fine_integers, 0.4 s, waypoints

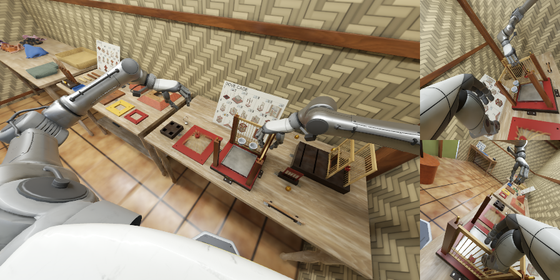R 566 -98 246, -4 -5 -100, 17 98 -6, 22, tips 15 32 134, 25 70 136, 6 70 135, -11 80 132. L 620 327 327, 15 -31 -94, -40 85 -35, 44, tips 14 -20 134, 25 -81 136, 6 -81 135, -11 -82 131. Base. Camera 129 25 735, 61 20 -77, 31 -95 0
56626,-9782,24556,-2720,-30908,907,2210,1546,3165,13402,2501,6962,13551,605,7028,13483,-1101,7994,13171,62048,32718,32671,-6566,29439,-5265,4415,1364,-2047,13394,2495,-8051,13555,644,-8114,13539,-1110,-8167,13116,0,0,0

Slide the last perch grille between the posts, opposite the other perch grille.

56931,-10924,29452,-3929,-30761,899,2374,1547,3074,13402,2499,6974,13486,680,7103,13480,-1100,7751,13170,62035,32723,32676,-6564,29439,-5255,4465,1385,-2101,13402,2497,-8036,13545,641,-8124,13551,-1114,-8237,13112,6,-14,4
